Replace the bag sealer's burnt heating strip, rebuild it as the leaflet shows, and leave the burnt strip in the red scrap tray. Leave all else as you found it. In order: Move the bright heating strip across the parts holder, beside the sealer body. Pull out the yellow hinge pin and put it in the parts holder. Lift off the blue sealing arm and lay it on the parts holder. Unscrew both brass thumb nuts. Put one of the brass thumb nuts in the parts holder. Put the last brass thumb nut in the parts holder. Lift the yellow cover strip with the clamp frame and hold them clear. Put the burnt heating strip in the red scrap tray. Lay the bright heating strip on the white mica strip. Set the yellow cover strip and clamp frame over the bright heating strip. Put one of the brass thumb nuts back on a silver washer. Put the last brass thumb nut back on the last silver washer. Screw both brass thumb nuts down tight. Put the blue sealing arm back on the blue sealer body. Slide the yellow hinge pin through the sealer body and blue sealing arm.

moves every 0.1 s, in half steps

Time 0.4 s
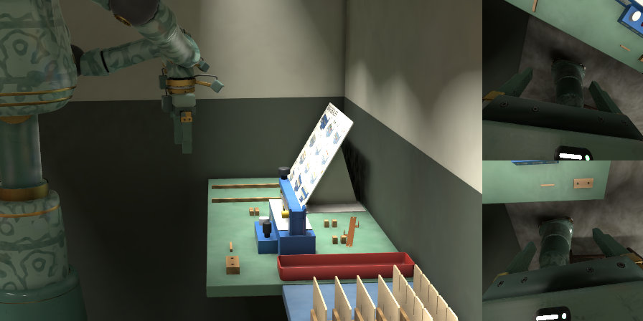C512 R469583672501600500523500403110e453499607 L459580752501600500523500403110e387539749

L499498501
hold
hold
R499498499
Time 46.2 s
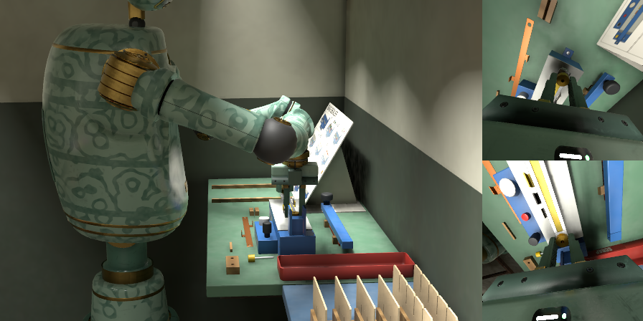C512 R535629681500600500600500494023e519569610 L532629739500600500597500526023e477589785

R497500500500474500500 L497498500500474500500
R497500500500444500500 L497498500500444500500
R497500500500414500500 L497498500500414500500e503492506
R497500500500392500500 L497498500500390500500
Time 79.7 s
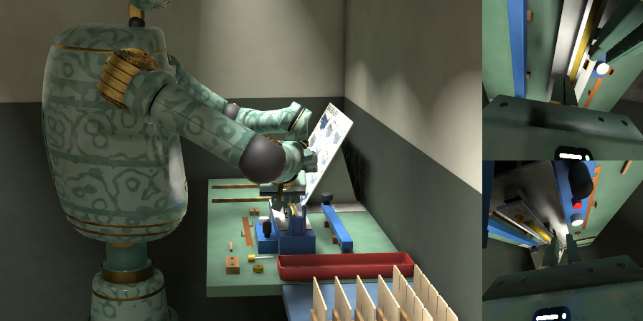C512 R527627701498571570400500496016e513575593 L537630715500600500400500497001e494584773

R495492497
R492484494
R489480491
R486478488 L497496500
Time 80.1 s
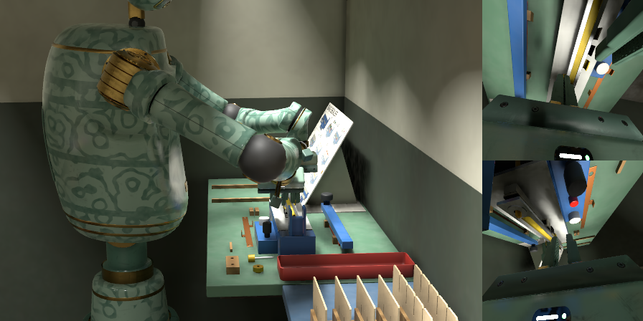C512 R526624700498571570400500496016e513573591 L537630715500600500400500497001e494584773

R486478488 L499490501
R489482491 L500482500
R493490495 L500478500
R497496497 L500478500
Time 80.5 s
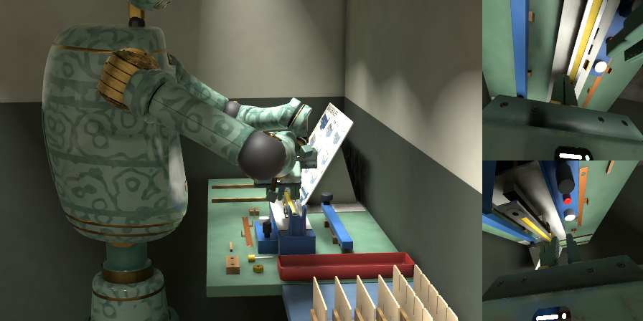C512 R523621698498571570400501496016e512572589 L537627715500600500400500497001e495582773

L501478501
L501478504
L508484515
L513492526
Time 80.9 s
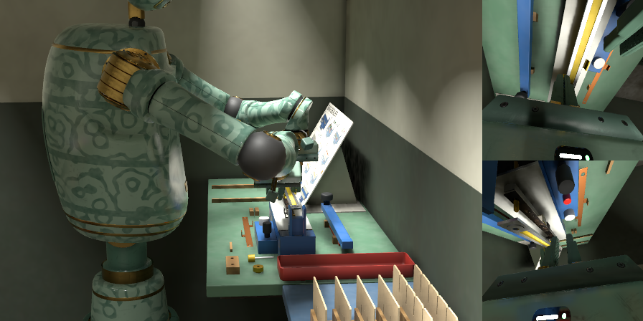C512 R523621698498571570400500496016e512572588 L538623716500600500400500497001e497579775

L515496532
L518498532
R501500501494500500500 L518498532
R501500501489500499500 L517498533e492504510
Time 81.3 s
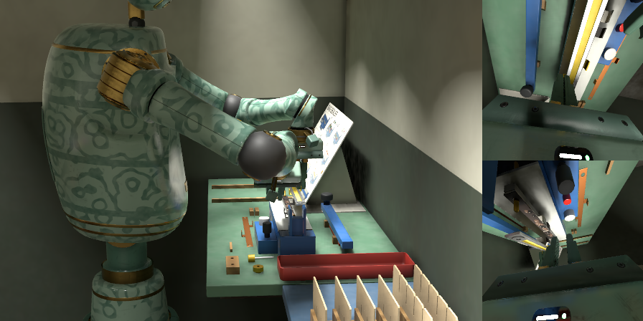C512 R524621698498572569400500496016e513571589 L542622723500600500400500497001e495578778

R503502503486500499500 L515498532
R503502503484500501500 L517500531
R504500502483500499500 L518496532
R504502502483500499500 L517498533
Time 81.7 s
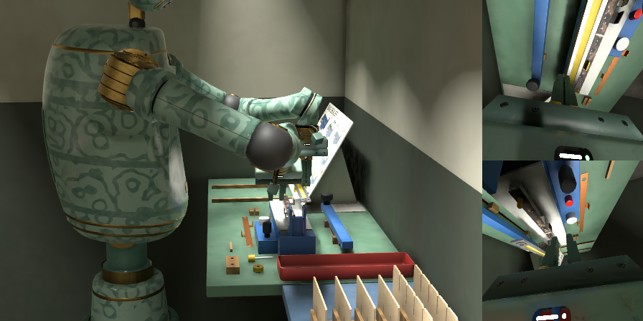C512 R524621698498579561400500496016e516568594 L546622730500600500400500497001e494578780

R504502502483500499500 L518498532
R504502502483500499500 L517498531
R504502502483500499500 L515496529
R504502502483500499500 L514496528
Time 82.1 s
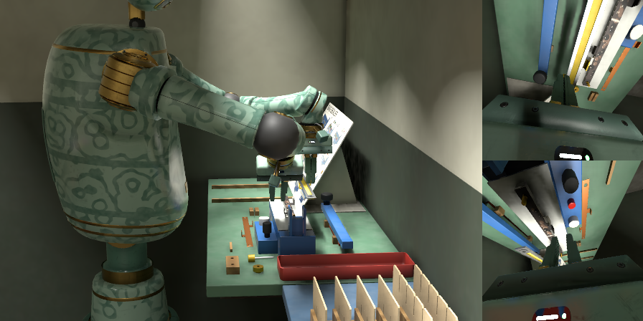C512 R526622699498586551400500497016e520564600 L549622736500600500400500497001e493577781

R504500502482500498500 L512498522
R506500500482500498500 L509498516
R503502500483500499500 L504498507
R503500500483500499500 L500498503
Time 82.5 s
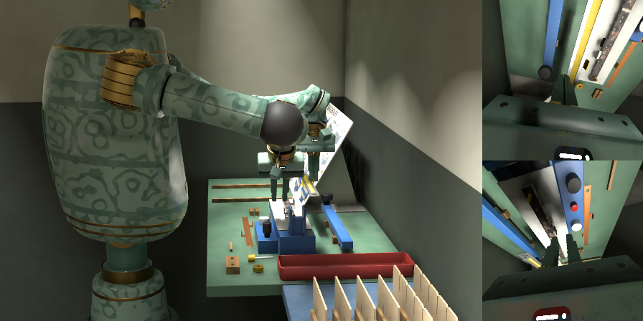C512 R527623699499592539400500496016e522559607 L552622740500600500400500497001e493576782

R504500502483500499500
R504500502482500500500
R504500502483500499500
R504500502483500499500
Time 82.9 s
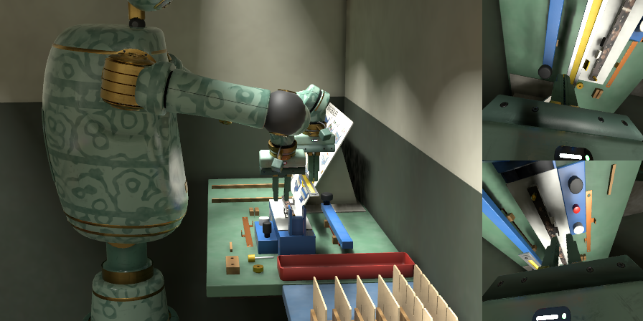C512 R528623699499596527400500496016e524555614 L552622740500600500400500497001e493577782

R503500500483500499500
R503500500483500499500
R504500502483500499500
R504500502483500499500
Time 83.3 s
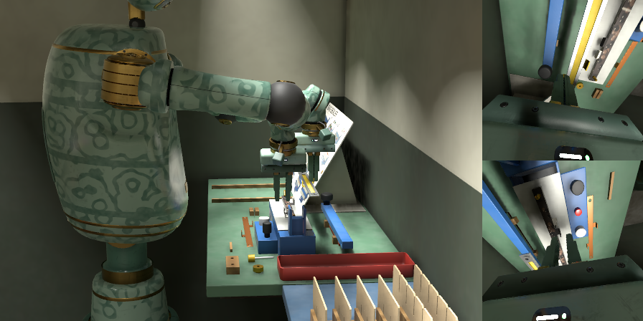C512 R529623700500599514400500497016e524551622 L551622740500600500400500497001e493577782

R504500502483498499500
R504498502483500499500
R503498500486500499500
R501498499489500499500
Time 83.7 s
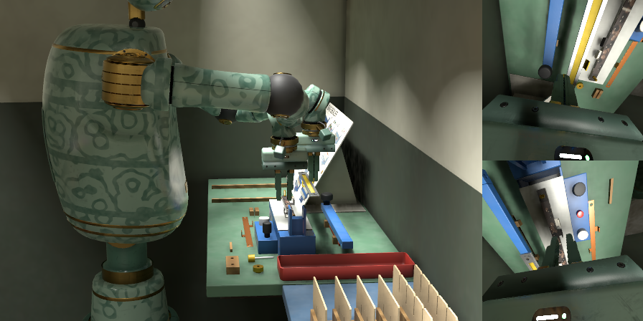C512 R530623700500600503400500496016e524548629 L551622740500600500400500497001e493577782

hold
hold
hold
hold
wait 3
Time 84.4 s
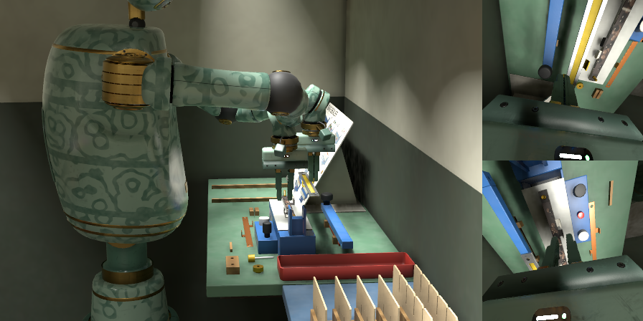C512 R530623700500600500400500496016e523548631 L551622740500600500400500497001e493577782

R499516501
R498534504
R497536503
R497528500
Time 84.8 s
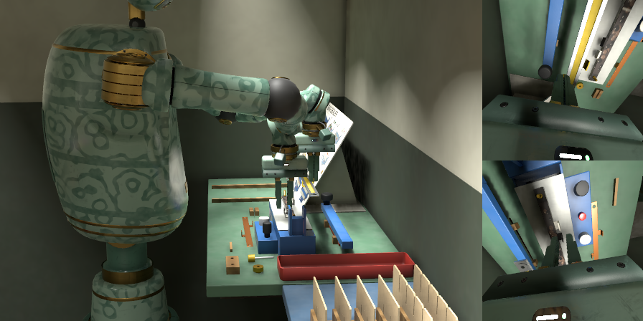C512 R530630700500600500400500496016e523551632 L552622740500600500400500497001e493577782

R499516499
hold
R500500500
R500500500500500500484
hold
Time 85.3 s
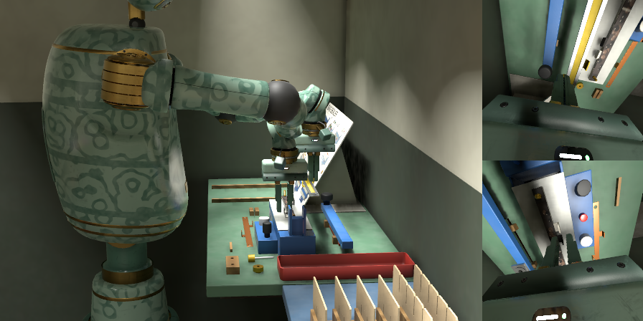C512 R530631700500600500400500496004e522553632 L551622740500600500400500497001e493577782

hold
hold
hold
hold
R500486500
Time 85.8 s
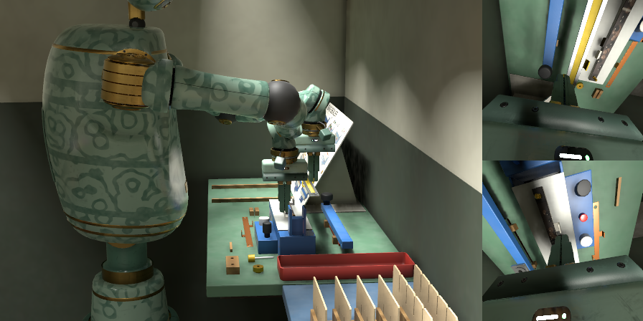C512 R530631700500600500400500496001e522553632 L551622740500600500400500497001e493577782

R500474500
R500468500
R500464500
R503446497
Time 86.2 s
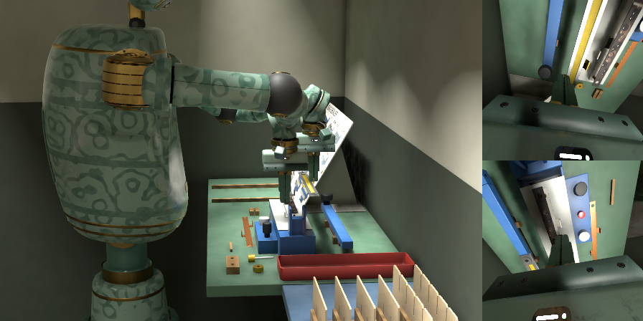C512 R530624700500600500400500496001e523548632 L551622740500600500400500497001e493577782

R506434486500502500500
R513448451500510500500
R519472413500520500500
R526488391500532500500
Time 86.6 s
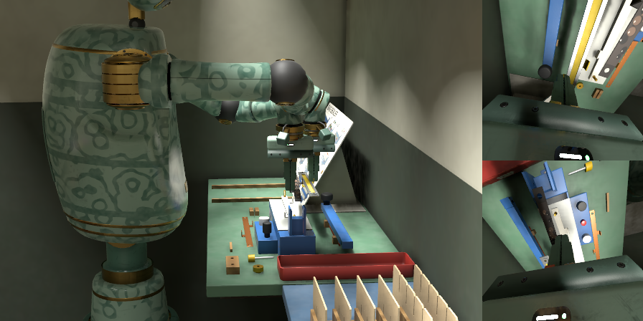C512 R533614687501600501400501507001e525541620 L551622740500600500400500497001e493577782

R529498388499548501500
R531502397499570501500
R533504406499588501500
R536504411499596501500
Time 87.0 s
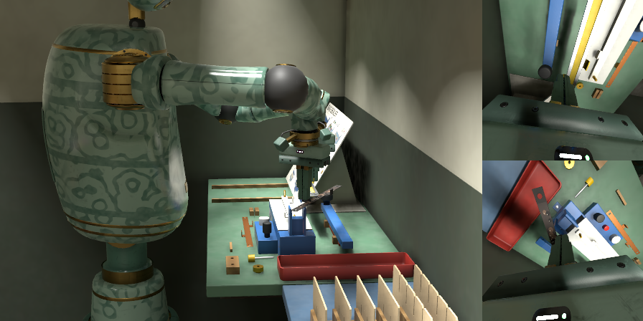C512 R540614666500600501419500558001e524542600 L551622740500600500400500497001e493577782

R536506417499596501500
R534506421499596499500
R531510424499594499500
R526540433499580499500
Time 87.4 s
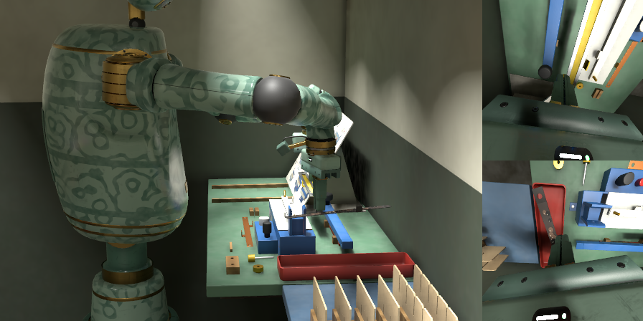C512 R548617649500600501476499597001e519545586 L551622740500600500400500497001e493577782

R521572449500560500500
R510588475499532501500
R503586492
R499568501
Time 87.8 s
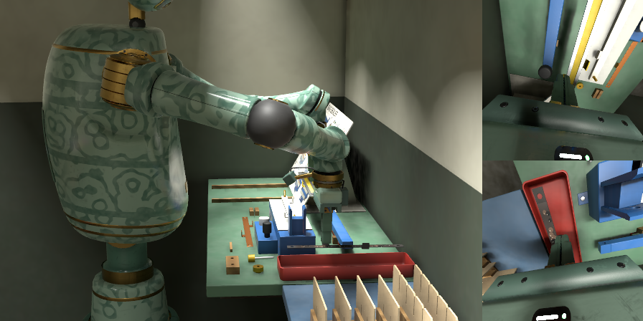C512 R550635644499600500497500600001e516556584 L552622740500600500400500497001e493577782

R497544503
R499520501
hold
hold
hold
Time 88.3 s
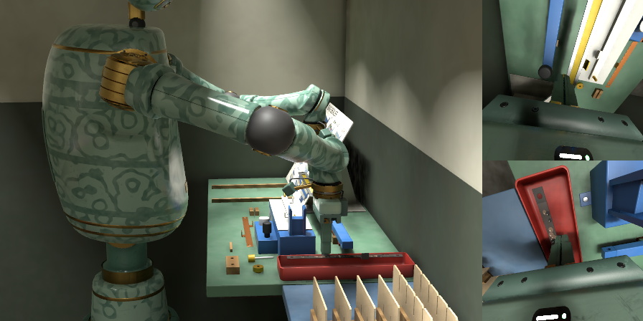C512 R550639644500600500496500600001e516559585 L552622740500600500400500497001e493577782

hold
R499520499
R499540499
R499546501
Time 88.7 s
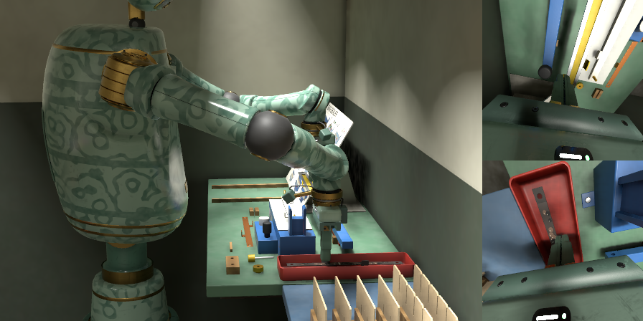C512 R550645644499600500496500600001e516562586 L551622740500600500400500497001e493577782

R499538501
R500520500500500497500
R500506500500500497511
hold
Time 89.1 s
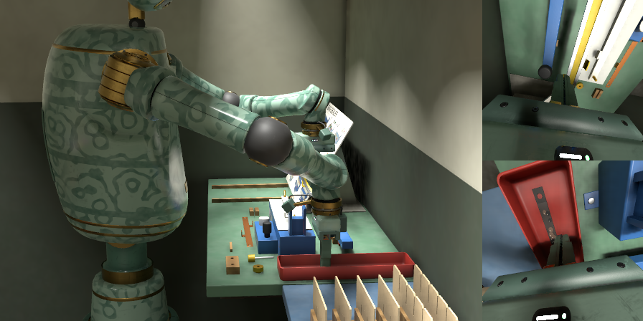C512 R550649644500600500496500600012e515565587 L551622740500600500400500497001e493577782

R500500500500500500500
hold
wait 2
R499478499
R499452501
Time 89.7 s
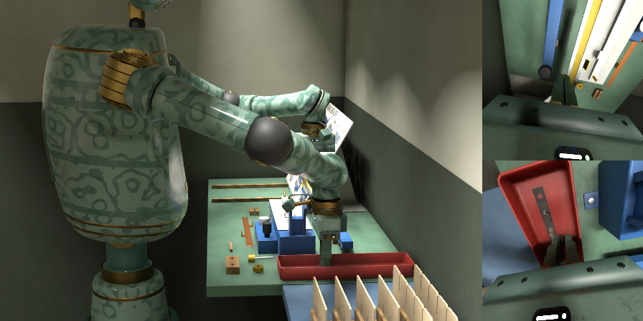C512 R550647644500600500496500600012e515564587 L552622740500600500400500497001e493577782

R495422507
R489400515
R483386523500498500500
R477388531499492501500
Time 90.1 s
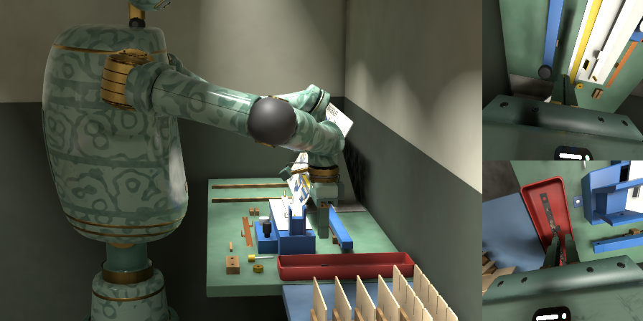C512 R548627647501600500496500600012e517553584 L552622740500600500400500497001e493577782

R460416554500470503500
R442446579500446503503
R430474595499430501500
R428490599500422500500
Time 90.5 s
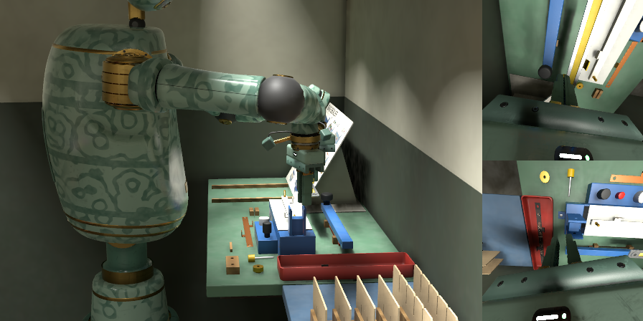C512 R537614662500600500462500592015e522545593 L551622740500600500400500497001e493577782

R428498599501420501500
R428498599501420501500
R425500599500420500500
R427500598500422500500
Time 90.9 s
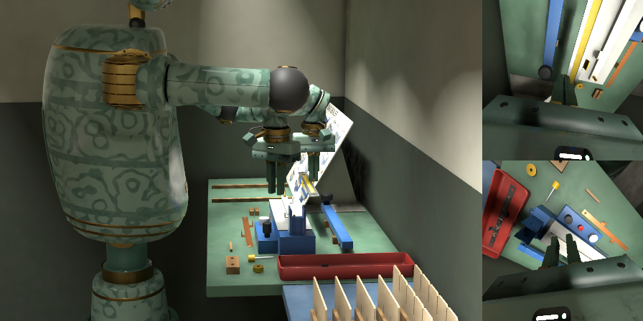C512 R522615684500600499416501554015e525543614 L552622740500600500400500497001e493577782

R428500599501420501500
R430508598503424500500
R439540582503442500500
R454572563501462501500e475554571
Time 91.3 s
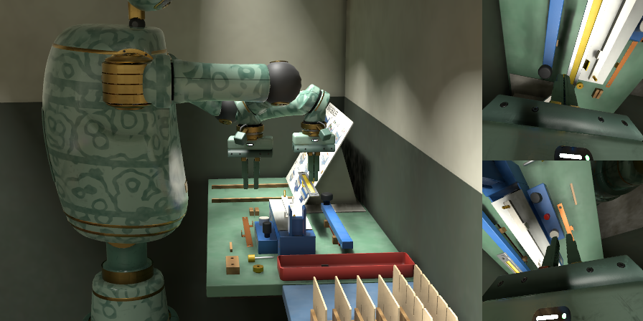C512 R507618704501600499400501504015e522544636 L551622740500600500400500497001e493576782

R469592541501480501500
R480594526
R489576515
R492550510
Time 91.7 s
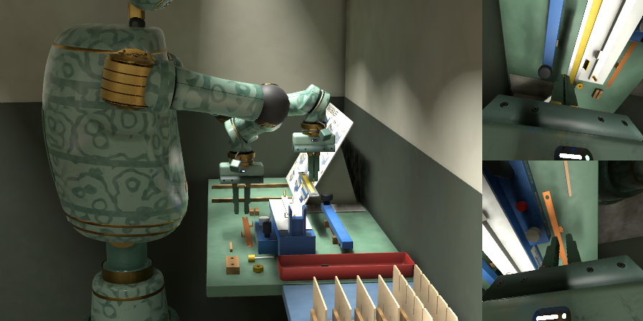C512 R502637711500600499400500494015e517557645 L551622740500600500400500497001e493576782

R497524503501502499500
hold
hold
hold
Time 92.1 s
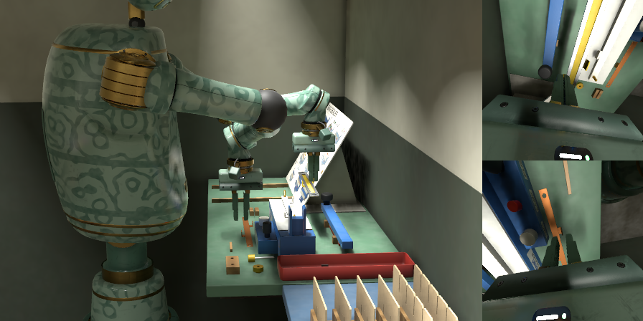C512 R502640712500600500400500495015e516559646 L551622740500600500400500497001e493576782

hold
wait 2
R499512499
R499524499
R500534500
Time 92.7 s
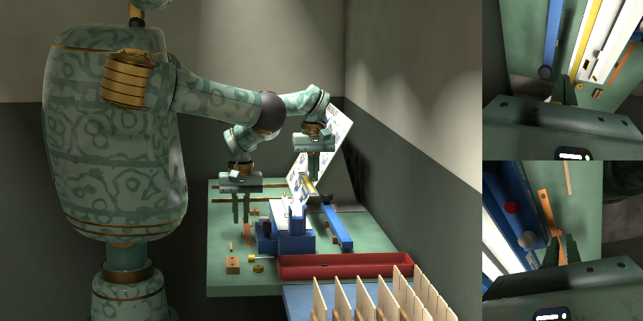C512 R502643712500600500400500495015e516561646 L551622740500600500400500497001e493576782

R500538500
R500532500
R499522499
hold
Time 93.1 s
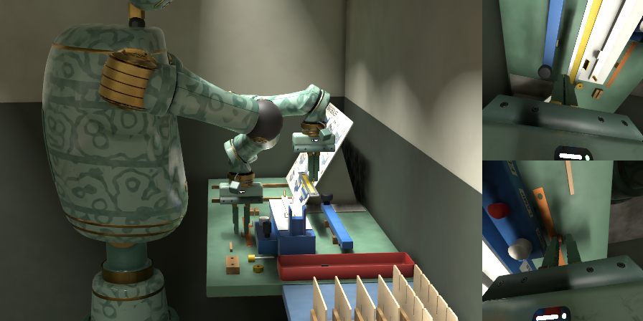C512 R502649712500600500400500495015e514565647 L551622740500600500400500497001e493576782

R500502500
hold
R499500499500502500485
hold
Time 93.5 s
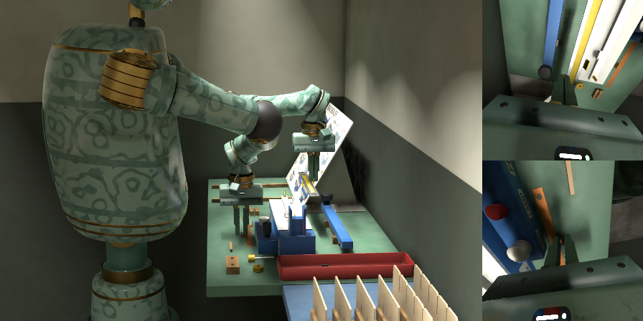C512 R502650711500600500400500496001e514565647 L551622740500600500400500497001e493576782

R499498499500500500500
hold
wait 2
R499482501
R500460500
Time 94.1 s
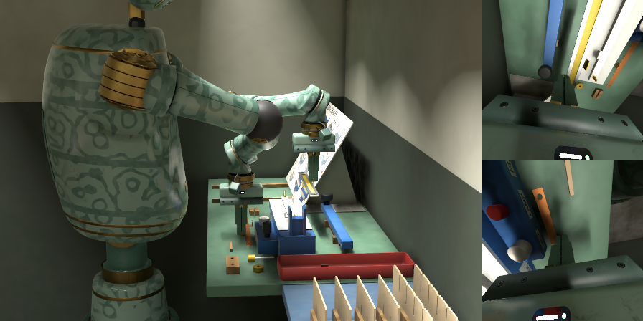C512 R502648711500600500400500496001e514564646 L551622740500600500400500497001e493576782

R500434500
R503414497
R516404491
R533410483
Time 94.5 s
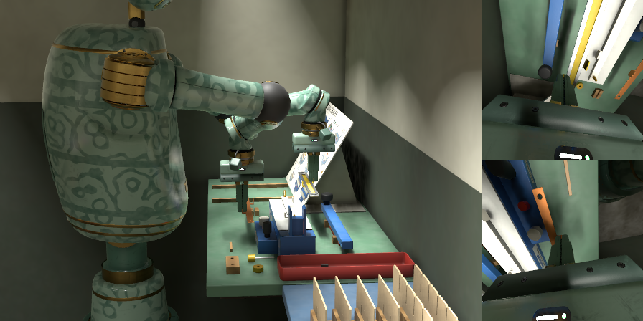C512 R504631711500600500400500496001e519553644 L551622740500600500400500497001e493576782

R563440468
R587470457
R596490457e515492451
R587498468500502500500e509502465
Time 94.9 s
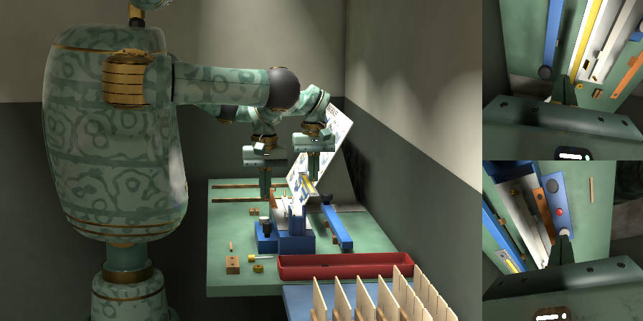C512 R520623703500600500400500496001e523546634 L552622740500600500400500497001e493577782

R563506481
R535512491
R513510496
hold
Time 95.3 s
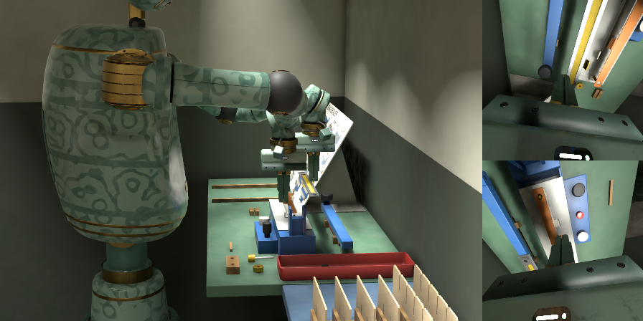C512 R529625700500600500400500496001e523548631 L551622740500600500400500497001e493576782

hold
hold
hold
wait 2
R500504500
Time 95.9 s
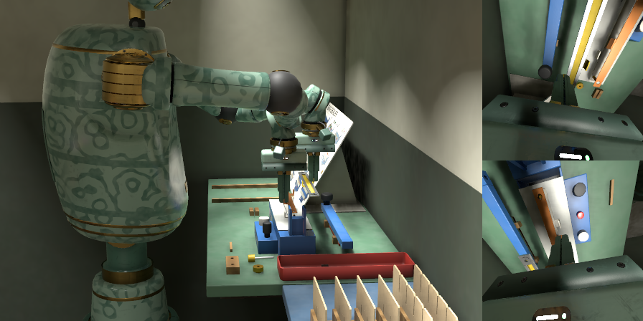C512 R529625700500600500400500496001e523547631 L551622740500600500400500497001e493576782

R501508501
R500510500
R500512500
R500514500
